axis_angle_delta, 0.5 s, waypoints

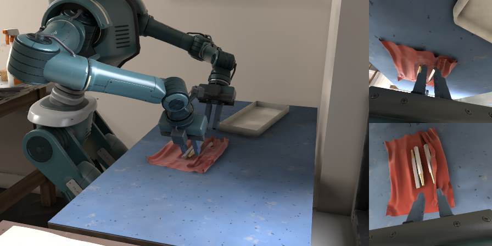R 368 -292 50, 12 54 -83, 98 -21 0, 25. L 401 -91 49, -11 -58 -81, 98 -19 0, 16. Base. Camera 502 -1341 475, -13 94 -32, 99 15 1

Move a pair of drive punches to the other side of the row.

right position: -0.5 10.0 0.4; rotation: -0.98 0.20 0.04 33.7; gripper: 3.6
left position: -5.7 9.8 2.6; rotation: 0.30 0.77 -0.57 0.1; gripper: 3.2
base: 0.0 0.0 0.0
